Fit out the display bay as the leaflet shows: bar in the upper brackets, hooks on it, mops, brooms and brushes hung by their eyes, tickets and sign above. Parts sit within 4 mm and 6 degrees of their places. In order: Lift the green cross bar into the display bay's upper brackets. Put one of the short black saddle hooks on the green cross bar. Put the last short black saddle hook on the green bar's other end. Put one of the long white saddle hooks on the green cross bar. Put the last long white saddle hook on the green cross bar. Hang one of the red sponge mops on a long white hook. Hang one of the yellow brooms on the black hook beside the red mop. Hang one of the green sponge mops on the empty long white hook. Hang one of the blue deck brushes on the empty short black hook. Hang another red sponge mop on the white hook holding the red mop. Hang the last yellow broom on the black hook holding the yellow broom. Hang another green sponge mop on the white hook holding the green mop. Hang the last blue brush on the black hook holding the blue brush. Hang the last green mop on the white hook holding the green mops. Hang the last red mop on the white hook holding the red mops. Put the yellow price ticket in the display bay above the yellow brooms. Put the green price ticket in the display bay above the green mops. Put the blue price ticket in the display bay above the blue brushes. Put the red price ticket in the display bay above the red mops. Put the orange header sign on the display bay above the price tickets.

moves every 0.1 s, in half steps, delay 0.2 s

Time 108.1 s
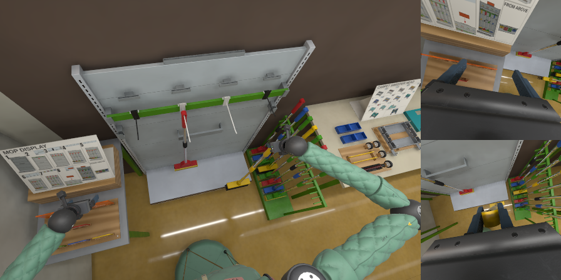C566 R601748356491591541598500522030e712701264 L374770290489586549598500522102e341697145

R379494476e418538605
R382496475e413534601
R381496473e402532601
R381496473e397530596
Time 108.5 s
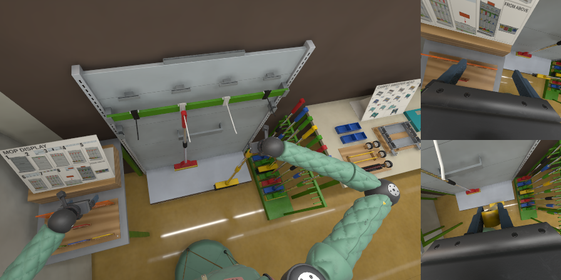C566 R572748353491591541598500522030e694710292 L374770290489586549598500522102e341697145

R377496471e389528595
R381496473e382528587
R381494473e378526581
R381494473e374520575
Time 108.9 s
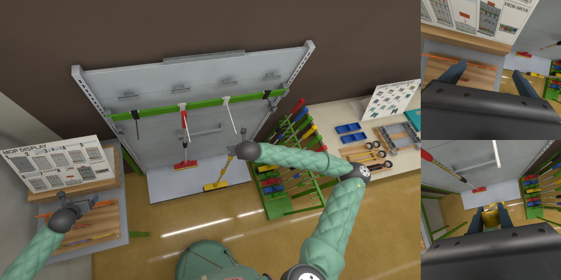C566 R546748348491591541598500522030e672716311 L374771289489586549598500522102e341697144

R383496472e374518566
R382496471e366520560
R381496473e366516554
R381496473e363512546
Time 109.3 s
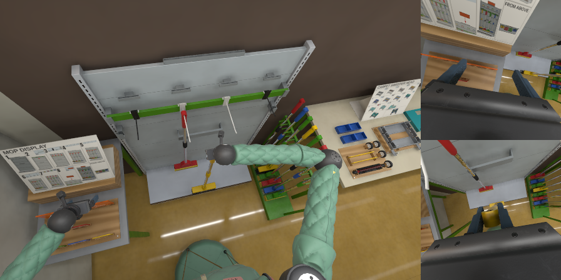C566 R521748343491591541598499522030e647720326 L374771289489586549598500522102e341697144

R383494474e365508538
R383494474e368508531
R381496473e362508524
R383494472e366506516
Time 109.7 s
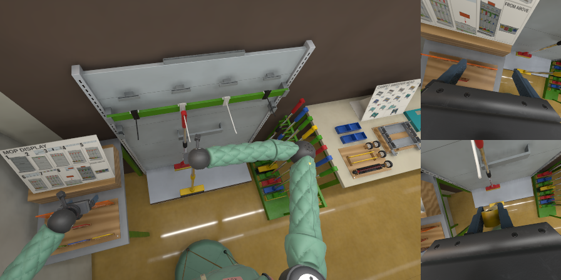C566 R495748339491591541598500522030e619721335 L374771289489586549598500522102e341697144

R385494473e366502510
R391494475e376502503
R398494478e383500498
R407496487e393500494
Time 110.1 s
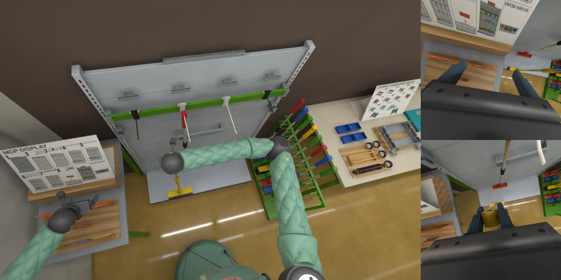C566 R470748334491591541598499522030e593721338 L374771289489586549598500522102e341697144

R418496498e409496492
R429494521
R435494541
R446494561
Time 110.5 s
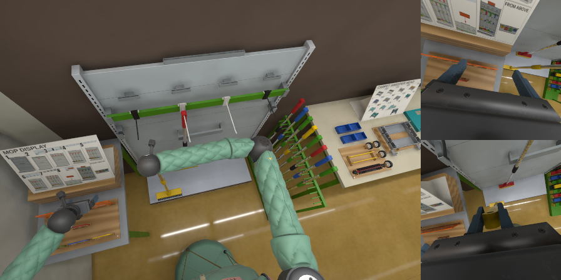C566 R452748333491591541598500522030e579721337 L374771289489586549598500522102e341697145

R452494573
R464494565e460484495
R477494547
R486492527
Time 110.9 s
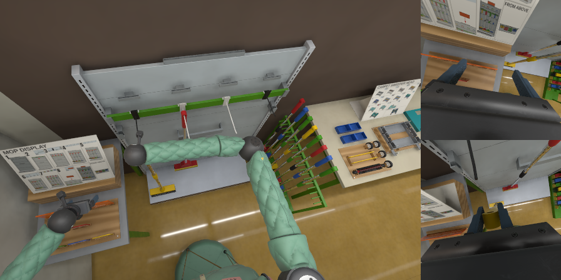C566 R439748345491591540598500522030e568719336 L374771289489586549598500522102e341697145

R493492510
R499494502
hold
hold
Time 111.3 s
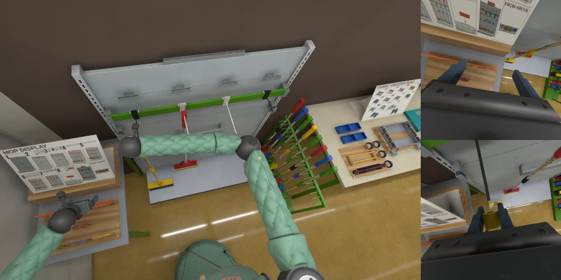C566 R435748352491591541598500522030e565717336 L374771289489586549598500522102e341697144

hold
hold
hold
R507494499
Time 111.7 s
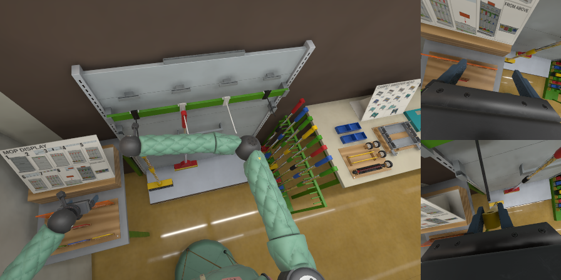C566 R435748352491591541598500522030e565717336 L374771289489586549598500522102e341697144

hold
R507494499
R503494497501500498500
hold
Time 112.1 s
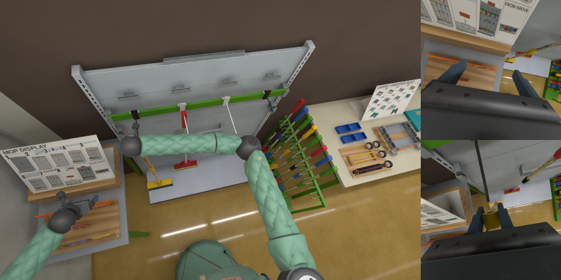C566 R435748352490591541598501522030e566717336 L374771289489586549598500522102e341697144

hold
R502494505501500503500
R501492513
R499492522
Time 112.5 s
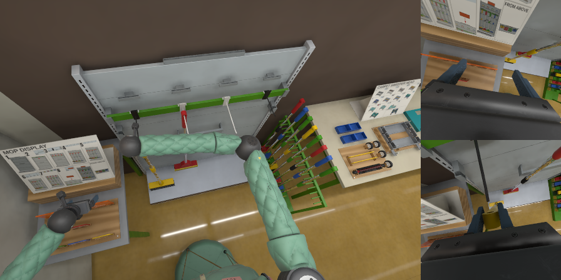C566 R435748352491591541598499522030e565717336 L374771289489586549598500522102e341697144

R496494529503500499500
R494496532
R493496534
R493496536
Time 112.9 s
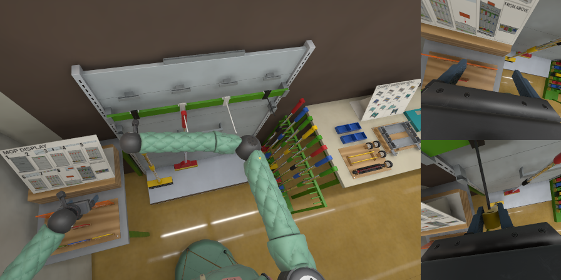C566 R434748357491591541598500522030e565717336 L374770289489586549598500522102e341697145

R493498545e476494496
R490498557e472494494
R488496567e464490493
R485496572e456490491
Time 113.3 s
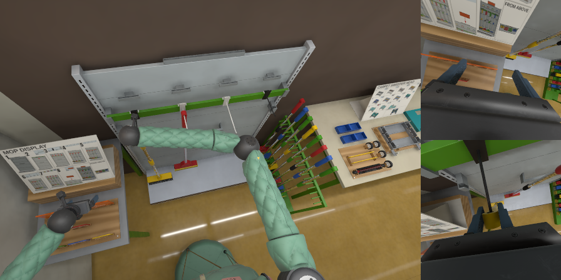C566 R432748367490590542598500522030e563715336 L374771289489586549598500522102e341697144

R484494574e457490489
R489496559e458494490
R494496539e465496491
R499500517
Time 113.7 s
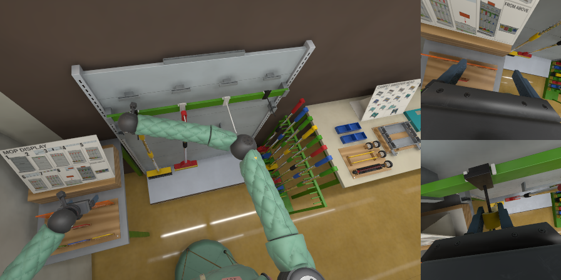C566 R428749383491590542598500522030e557713335 L374771289489586549598500522102e342697144

R502498505
R503498499
hold
R503496497
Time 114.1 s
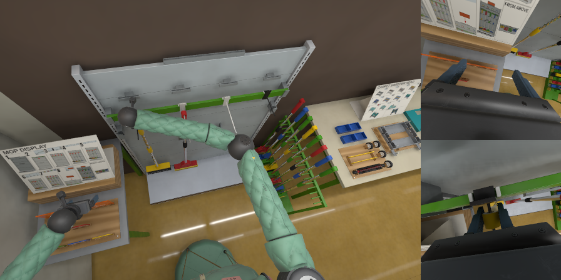C566 R427749387490590542598500522030e557713335 L374770289489586549598500522102e342697144

hold
hold
hold
hold
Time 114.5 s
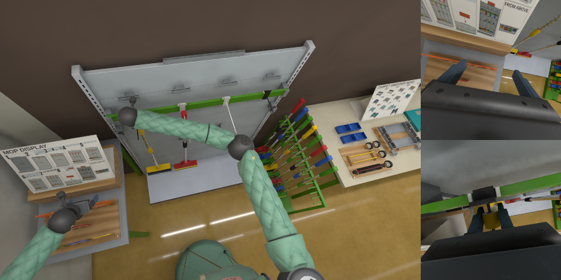C566 R427750387491590542598500522030e556713335 L374771289489586549598500522102e342697144

R503498497500500500530
hold
hold
hold
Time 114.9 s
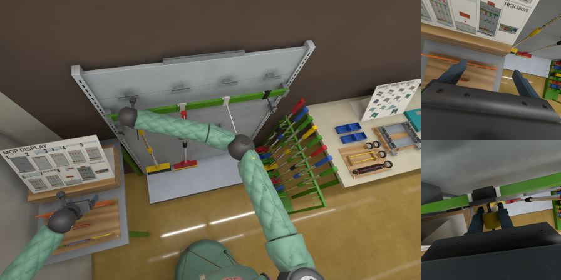C566 R427750387490590542598500522030e556713335 L374771289489586549598500522102e342697144

hold
hold
R504488495
R506472487
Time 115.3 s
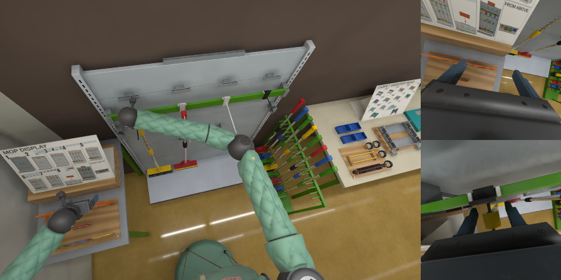C566 R427750387491590542598500522060e556713335 L374771289489586549598500522102e341697144

R512450477
R521430468
R541426468e518472508
R566444475e543482513
